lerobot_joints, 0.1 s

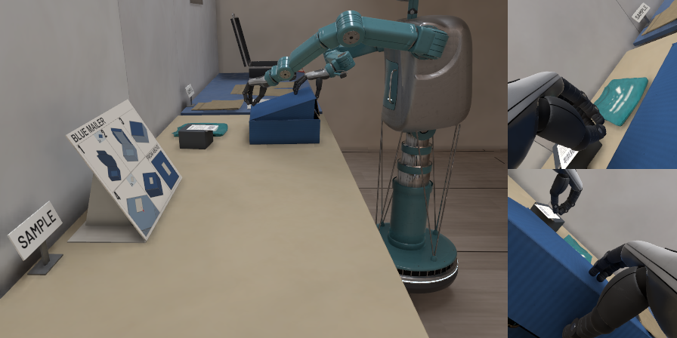R joints 79 29 -91 128 12 -99 93, 484 -69 160, 37 0 -93, 93 0 37, 77, tips 15 0 125, 21 91 125, 4 93 125. L joints 113 12 -144 65 -6 -2 139, 712 83 161, 29 -18 -94, -81 47 -34, 0, tips 16 -41 123, 21 -54 124, 4 -57 124. Torso joints 295. Base. Camera 615 1848 503, 5 -94 -34, -100 -5 -2
{"right_j1.pos": 79.0, "right_j2.pos": 29.2, "right_j3.pos": -91.3, "right_j4.pos": 128.2, "right_j5.pos": 11.9, "right_j6.pos": -98.8, "right_j7.pos": 92.9, "right_grip.pos": 80, "right_thumb_x.pos": 14.8, "right_thumb_y.pos": 0.2, "right_thumb_z.pos": 125.2, "right_index_x.pos": 21.1, "right_index_y.pos": 90.6, "right_index_z.pos": 125.2, "right_middle_x.pos": 4.2, "right_middle_y.pos": 92.8, "right_middle_z.pos": 125.4, "left_j1.pos": 113.2, "left_j2.pos": 12.4, "left_j3.pos": -143.7, "left_j4.pos": 65.3, "left_j5.pos": -6.2, "left_j6.pos": -2.0, "left_j7.pos": 139.0, "left_grip.pos": 0, "left_thumb_x.pos": 15.9, "left_thumb_y.pos": -41.0, "left_thumb_z.pos": 122.8, "left_index_x.pos": 21.0, "left_index_y.pos": -54.4, "left_index_z.pos": 124.0, "left_middle_x.pos": 4.1, "left_middle_y.pos": -57.4, "left_middle_z.pos": 124.4, "t1.pos": 294.6, "forward.pos": 0.0, "left.pos": 0.0, "turn_left.pos": 0.0}

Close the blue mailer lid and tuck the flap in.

{"right_j1.pos": 78.9, "right_j2.pos": 29.2, "right_j3.pos": -91.3, "right_j4.pos": 128.1, "right_j5.pos": 11.9, "right_j6.pos": -98.6, "right_j7.pos": 92.9, "right_grip.pos": 64, "right_thumb_x.pos": 15.0, "right_thumb_y.pos": 4.8, "right_thumb_z.pos": 125.8, "right_index_x.pos": 21.0, "right_index_y.pos": 87.6, "right_index_z.pos": 125.5, "right_middle_x.pos": 4.2, "right_middle_y.pos": 92.9, "right_middle_z.pos": 125.5, "left_j1.pos": 110.5, "left_j2.pos": 4.2, "left_j3.pos": -147.3, "left_j4.pos": 56.4, "left_j5.pos": -2.2, "left_j6.pos": 0.9, "left_j7.pos": 141.1, "left_grip.pos": 0, "left_thumb_x.pos": 14.9, "left_thumb_y.pos": -40.0, "left_thumb_z.pos": 124.8, "left_index_x.pos": 21.0, "left_index_y.pos": -54.2, "left_index_z.pos": 125.2, "left_middle_x.pos": 4.1, "left_middle_y.pos": -55.2, "left_middle_z.pos": 125.0, "t1.pos": 294.5, "forward.pos": 0.1, "left.pos": 0.0, "turn_left.pos": 0.0}
